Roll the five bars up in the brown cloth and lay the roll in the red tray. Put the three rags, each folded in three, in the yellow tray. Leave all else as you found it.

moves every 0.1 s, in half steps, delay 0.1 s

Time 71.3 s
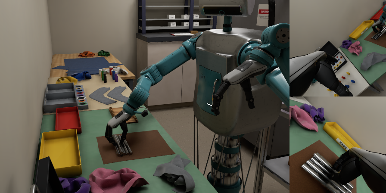C519 R469646528500600500404500473016t515529624i522559625m504560624e508592607 L561574440500600500596500528096t515512623i521394624m504394625e625585439

hold
Rt500501501i500500501
Rt500502501
Rm500499500
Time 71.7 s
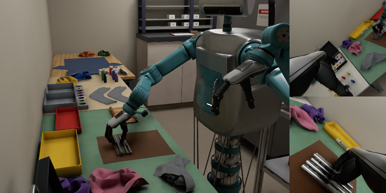C519 R469645528500600500404500473017t515528624i522560625m504561624e508592607 L561574440500600500596500528096t515512623i521394624m504394625e625585439

Rt500502500i499499500
Ri499498500
Ri499498499
hold
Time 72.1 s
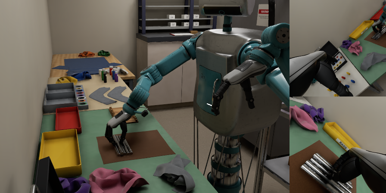C519 R469645528500600500404500473015t515530625i521561626m504560624e508592607 L561574440500600500596500528096t515512623i521394624m504394625e625585439

Ri500498499
hold
Rt501500499i500497499
hold
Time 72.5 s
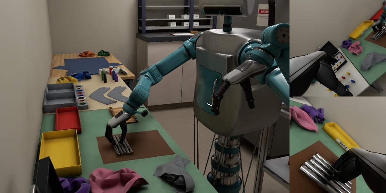C519 R469645528500600499404499473014t515530625i521560626m504560624e508592607 L561574440500600500596500528096t515512623i521394624m504394625e625585439

hold
hold
Ri501499500
Ri501500500
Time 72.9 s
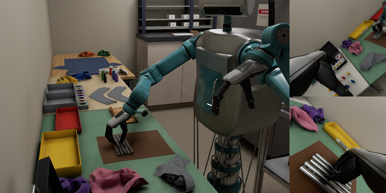C519 R469645528500600499404499473013t515530624i521558625m504560624e508592607 L561574440500600500596500528096t515512623i521394624m504394625e625585439

Rt500501500
Ri500502501
hold
Ri500503501
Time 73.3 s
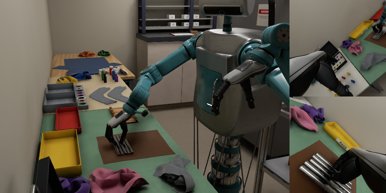C519 R469645528500600500404500473013t516531624i522557625m504560624e508592607 L562574440500600500596500528096t515512623i521394624m504394625e625585439

Rt500500501i500504501
hold
Ri500504501
hold
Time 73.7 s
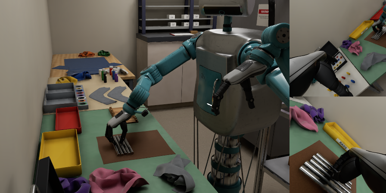C519 R469645528500600500404500473013t515531625i521558625m504560624e508592607 L562574440500600500596500528096t515512623i521394624m504394625e625585439

Ri500503501
hold
hold
hold
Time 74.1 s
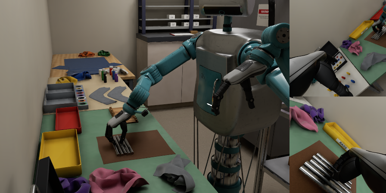C519 R469645528500600499404500473014t515531625i521560626m504560624e508592607 L562574440500600500596500528096t515512623i521394624m504394625e625585439

Rt500500499
Ri501502501
hold
Ri501501501
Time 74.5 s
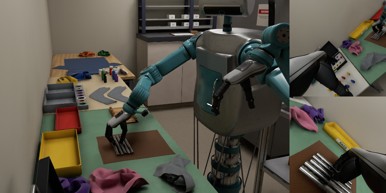C519 R469645528500600499404499473014t515531624i521560626m504560624e508592607 L562574440500600500596500528096t515512623i521394624m504394625e625585439

hold
Ri500501500
hold
hold
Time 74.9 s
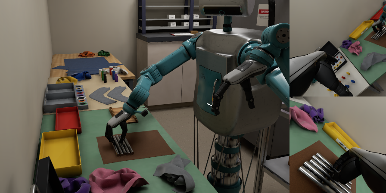C519 R469645528499600499404499473014t515531624i522559626m504560624e508592607 L562574440500600500596500528096t515512623i521394624m504394625e625585439

hold
hold
hold
R500504500 L494506499t500499500i500501500m500501500
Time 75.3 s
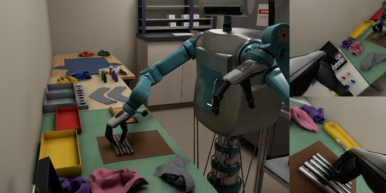C519 R469645528500600499404499473013t515531624i522559625m504560624e508592607 L562574440500600500596500528096t515512623i521394624m504394625e625585439

R500502500i500503500m500501500 L485518499t500494501i500506501m500507500e513500503
R500498500 L471538499t500489501i500511501m500512500e527498508
R500492500t500499500i500504500 L456556498t500485501i500514501m500512500e525500510
R500486498i500502501 L444570497t500487500i500512500m500512500e514506509
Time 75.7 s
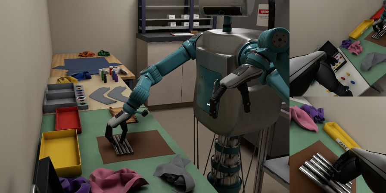C519 R469645528500600500404500473014t515531624i522560625m504560624e507592607 L558579440500600500596499528090t515506624i521401625m504400625e628584440

R500484498i500502500m500502500 L438578498t500488500i500511500m500512500
R500484500t500500501m500502501 L436582497t500487500i500511500m500512500
R498486500m500502501 L436582497t500487500i500512500m500512500
R498486500t500501500i499500500 L436580499t500489500i500512500m500512500
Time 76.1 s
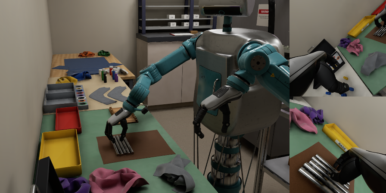C519 R469642528500600500404500473018t515530624i522563626m504562625e507590607 L545595439501600500596499528059t515490624i521416626m504416625e629585440

R498486500i499500500m500501500 L435578501t500490500i500511500m500512500
R497488505 L434572508t500497500i500506500m500505500
R494490508t500499500i500501500m500501500 L432564518500500502500t500498500i500504500m500504500
R489492513498500499500m500501500 L430546535503500503500t500501500m500501500e442508489
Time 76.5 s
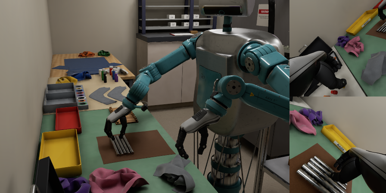C519 R468639528500600500404500473017t515531624i521563625m504563625e506589608 L532611440501600500596499528033t515478625i521430626m504429625e624582437

R483496516496500499500t500498500i500502500m500502500 L430532552t500494499i500505499m500503499e429538505
R482498519496500499500i500501500m500501500 L427522565505500503500t500498500i500500499m500501500e418558518
R480500521496500499500t500498500i500501500m500501500 L427516571505500503500t500496499i500502499m500502499
R479502524496500499500t500499500m500501500 L425512574505500503500t500500501i500498500m500500501
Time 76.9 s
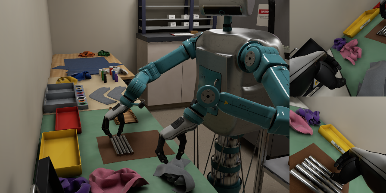C519 R465638531500600497404500473021t515529624i521565625m504565625e505589611 L517619450500600503596499528028t515475624i521433625m504431625e609588438

R479500524496500499500t500499500i500501500e494494526 L425512574505502503500
R479500524495500497500i500501500m500501500 L428514575505502503500i500498501
R478500522496500499500t500498500i500502500m500502500 L429514573505500503500
R478500522496500499500 L429514573t500500499
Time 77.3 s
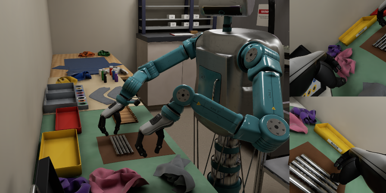C519 R461638536502600494404500473023t515528624i521566625m504566625e504588617 L501622466499600506596499527029t515475625i521432625m504431626e590599446

R479500524496500499500 L429514573505500503500m500500499
R479500524496500499500i500501500 L429514573
R479500524496500499500t500499500i500501500m500501500 L429514573505500503500
R480502521496500499500 L430516570505500503500
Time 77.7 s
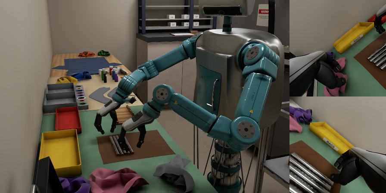C519 R456638541502600491404500473026t515526624i521567625m504567625e504588621 L485625482498600509596499527029t515475624i521431626m504431625e573604458

R480504521496500499500i500501500m500501500 L432520568
R484506518496500499500t500499500 L436530561502500501500
R485512516 L444542550504500501500
R490518509498500499500 L457556537
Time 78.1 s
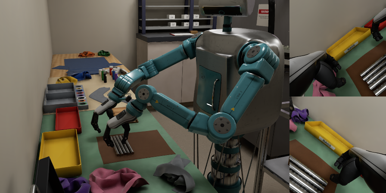C519 R452639545503599488404500473028t515526624i521568625m504568625e504588625 L471630496498599512596499527029t515475624i521431626m504431625e560604470

R495520505 L469560524
R499516502 L482548512500500502500
R500510500 L493530504
L498514499
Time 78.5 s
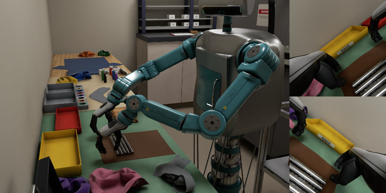C519 R451642547504599487404500473028t515525624i521568625m504568625e505589626 L463641502497599513596499527029t515475624i521431626m504431625e556605478

hold
L500500500
hold
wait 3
R501502498
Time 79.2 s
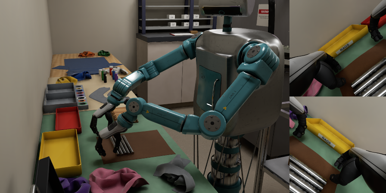C519 R451643547504599487404500473028t515525624i521568625m504568625e505590626 L463643502497599514596500527029t515475624i521431626m504431625e557606478

hold
hold
hold
L500502500
R499504502 L500506500
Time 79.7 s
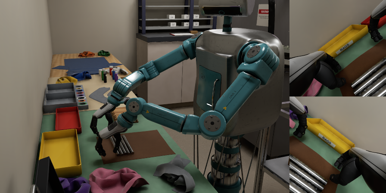C519 R451643546504599487404500473028t515525624i521568625m504568625e505590625 L463643502497599514596500527029t515475624i521431626m504431625e557606478

R499512502 L500514500
R500520502 L500520500
R500524500 L500524500
R498524500 L498524500
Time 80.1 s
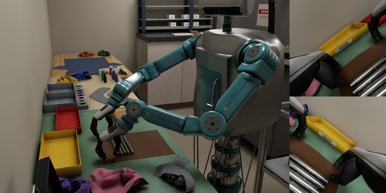C519 R451646547504599487404500473028t515525624i521568625m504568625e506591625 L463646502497599514596499527029t515475624i521431626m504431625e557606479

R500514502 L500516500
R500506502
hold
Lm500500501
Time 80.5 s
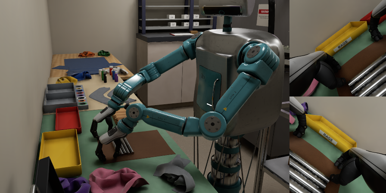C519 R451648547504599487404500473028t515525624i521568625m504568625e507592625 L463648502497599514596500527029t515475624i521431626m504431625e558607479

Rt500502500i500498500m500499501e496494501 Lt500498501i500502500m500501501
R502502501t501504499i500497499m500499500 L502502500t500498499i500503499m500500501
R504502501t501509498i500493498m500498499 L502502501500500500500t500491498i500507498m500502499
R504504501t502516496i500489497m500495499 L504502501t500499500i500501500m500501500
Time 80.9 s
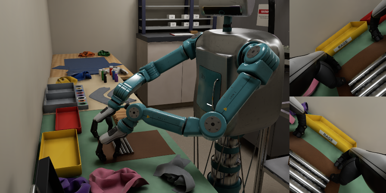C519 R451648547504599487404500473024t515528624i521566625m504567625e506591625 L463648502496599513596500527025t515473624i521433625m504432625e558607479

R504502501t501516496i500490498m500495499 L504502501t500494499i500503499m500502499
R505502503t499494502i500504502m500501501 L504502501t500503501i500498501m500500501
R504500501t499493504i500503503m500498502 L504502501t500498501i500503501m500503501
R504500501t499492503i500504502m500502502 L504500501i500502501
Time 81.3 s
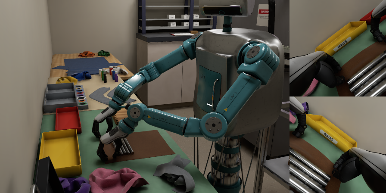C519 R452649547504599487404500473010t516537622i521560624m504563624e506591626 L464649503496599513596500527020t515470624i521435625m504434624e558608479

R504502501t501508498i500494498m500497500 L504502501t500497500i500504500m500504500
R504504501t502521493i499486495m500493498 L504502501t500495500i500505500m500504500
R504504501t502524491i499484494m500491497 L504502501i500505500m500504500
R505502503 L504502501t500496500i500505500m500504501
